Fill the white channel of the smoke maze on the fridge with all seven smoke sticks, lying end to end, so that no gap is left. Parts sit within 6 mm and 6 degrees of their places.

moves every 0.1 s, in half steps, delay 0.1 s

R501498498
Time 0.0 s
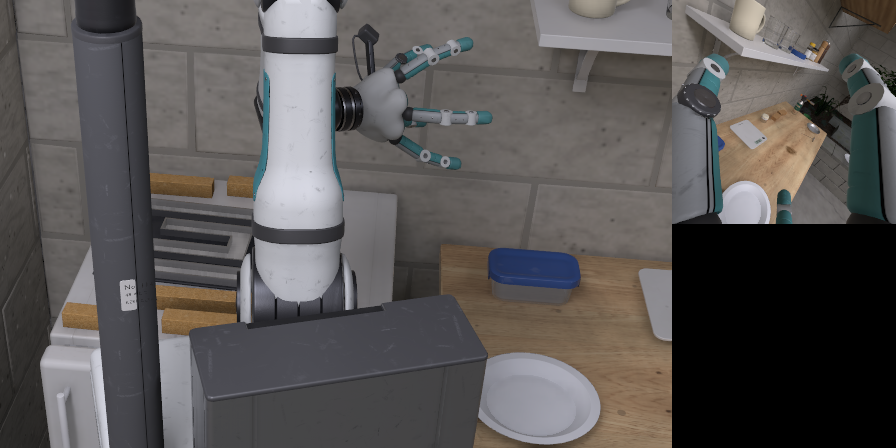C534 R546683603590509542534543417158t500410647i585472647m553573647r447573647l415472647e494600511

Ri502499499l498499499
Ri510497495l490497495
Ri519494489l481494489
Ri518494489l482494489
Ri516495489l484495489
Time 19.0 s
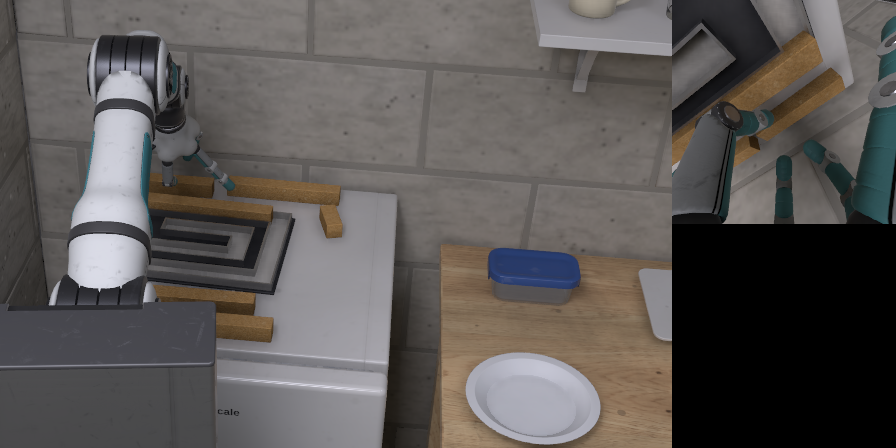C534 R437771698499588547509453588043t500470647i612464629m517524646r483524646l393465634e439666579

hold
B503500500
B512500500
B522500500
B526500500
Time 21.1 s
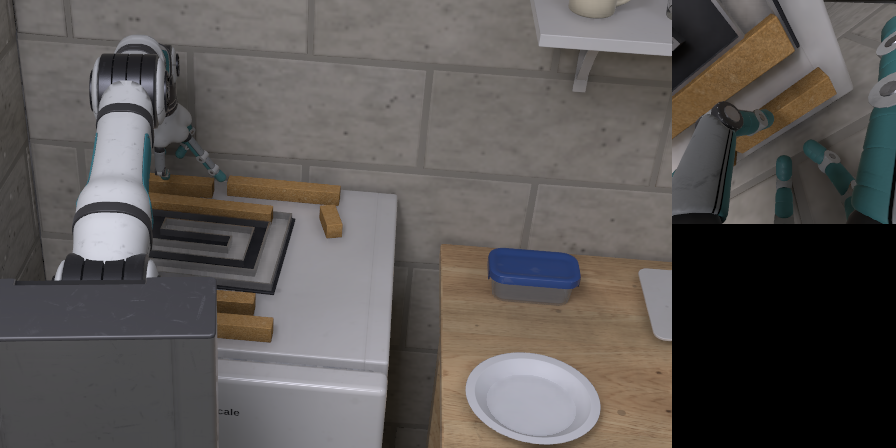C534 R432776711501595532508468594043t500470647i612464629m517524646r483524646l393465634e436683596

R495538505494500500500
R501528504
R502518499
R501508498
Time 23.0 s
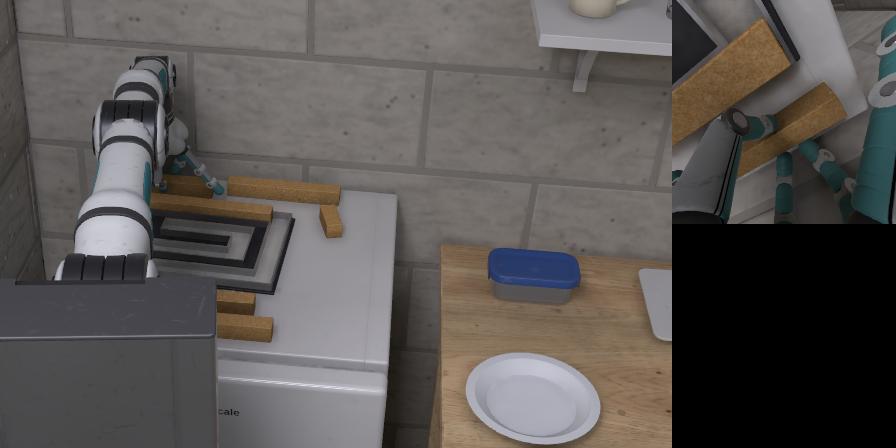C534 R430786713502597524508476597032t500477648i612464629m514520648r487520648l389464631e435700599

Rt500515489i494502505m494488491r506489491l504502504
Ri493502506r506489493l506502505
R501490498t500517491i493502506m494488494r506488494l506502505
R501482498i495502503m496489495r504489496l506502504
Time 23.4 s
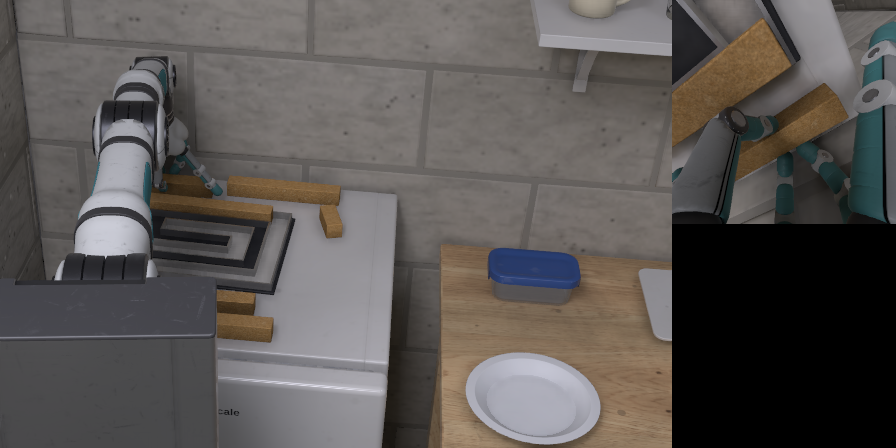C534 R430786713502597524508476597028t500477646i606466636m512518645r488519645l393466635e435700599

R503468497i497501502l505501503
R503452495i498501502r503489495l504501503
R506448490502500501500i494502504m497488495l506502504
R509460479509500502500i496501502r503488494
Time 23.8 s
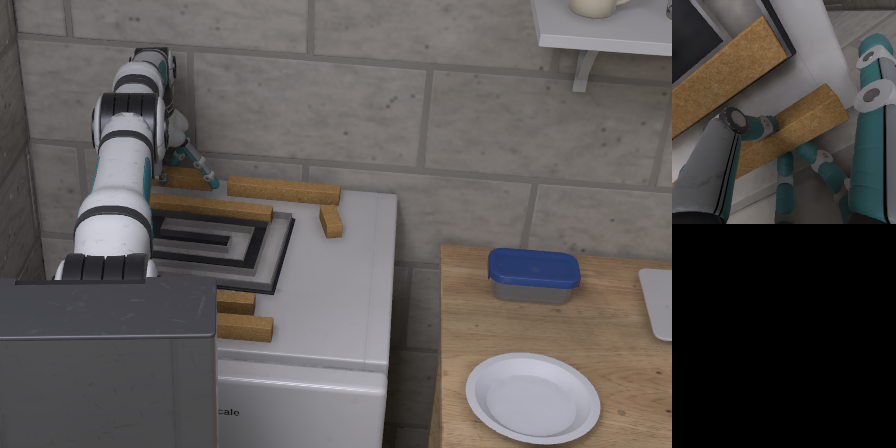C534 R430780713502597524508476597028t500477646i601467639m511518645r488519646l400467639e435696599

R513470471511500501500i499500500r502488495l502501501
R515472471513500503500m498488495l501500500
R519476465515500502500i506498496l501500501
R524482454517502501500r502488495l503501501
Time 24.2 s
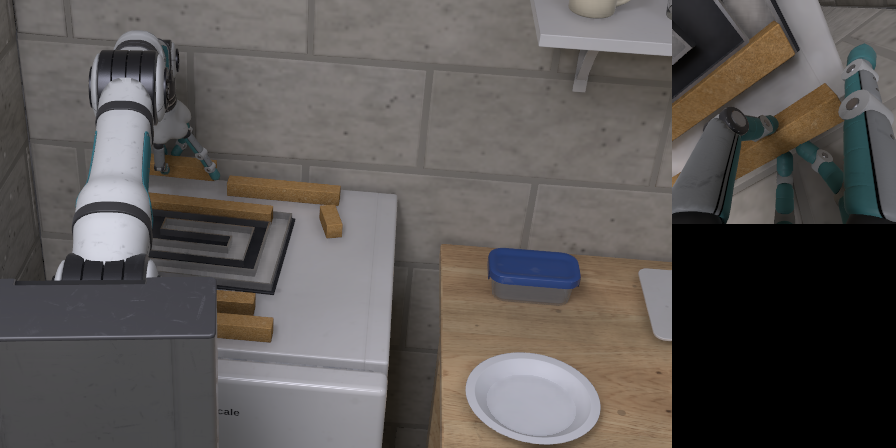C534 R432773709501595532508469595028t500477646i594469644m512518645r488518645l404469642e436677594

R528486444519502503500
R534490428515502502500m499488495r501488495l499500499
R542496413508502498500l502501501
R545504408496504495500l504501502
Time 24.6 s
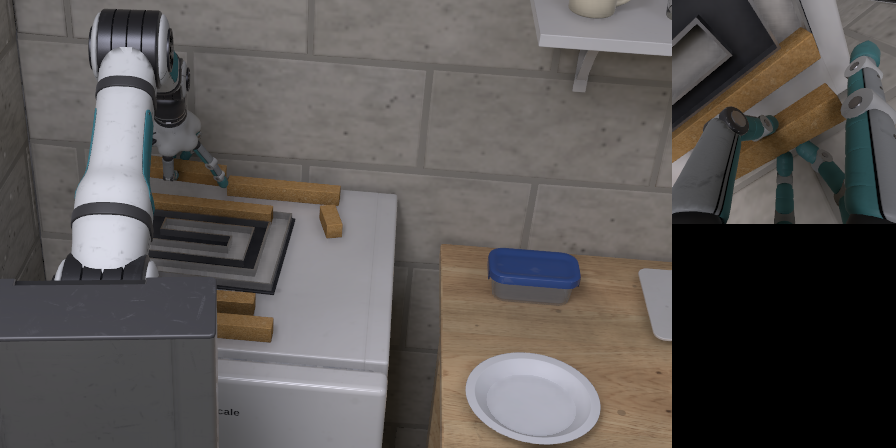C534 R438770698499590544510457590028t500477646i596469643m512518645r488518645l407470643e439658585

R542512413488506493500l504501502
R538518427485506492500
R529522442485504492500m500487495r500487495l502501501
R518520462490502493500
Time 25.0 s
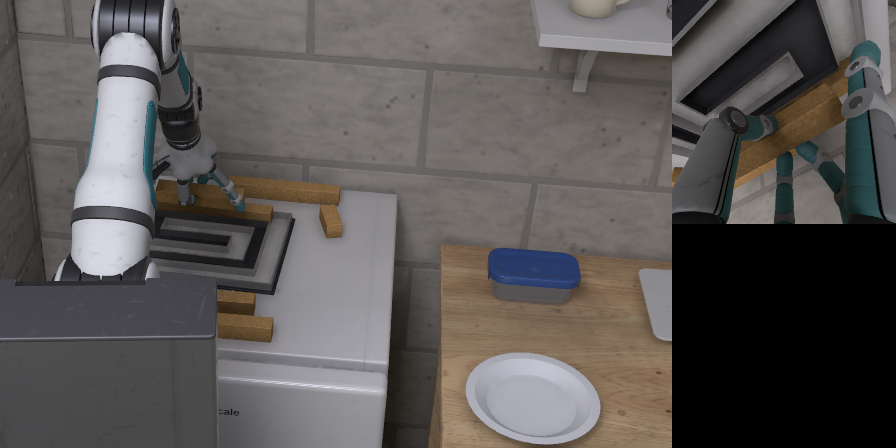C534 R447773680505592539511461591028t500477646i596469643m512518645r488518645l409471645e442649578

R511518478495502495500
R504512491
R503504497498500499500
Rm501487496r499487496
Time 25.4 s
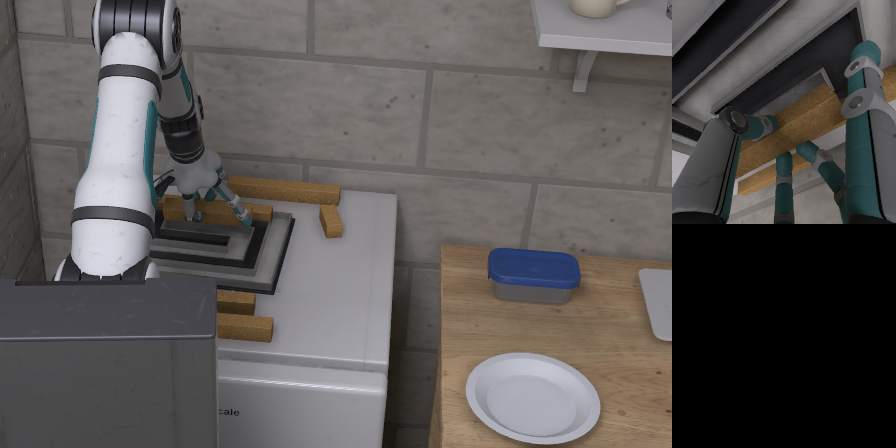C534 R450777675509593535511464593028t500477646i596469643m512517645r488517645l411471645e442649578

hold
R499498498
hold
hold
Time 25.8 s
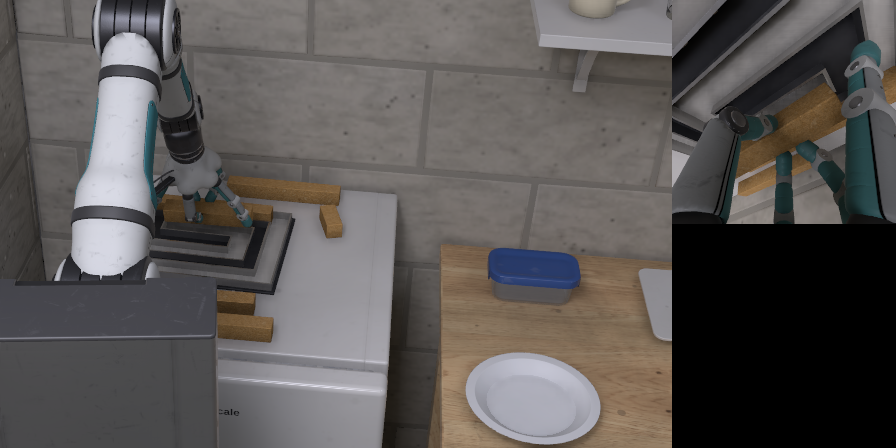C534 R450777675510594534511465593028t500476647i596469643m512517646r487517646l411471645e442650578

R500504500501502498500
R499510502501504498500t500519490m502487495
R498514501
R499514498
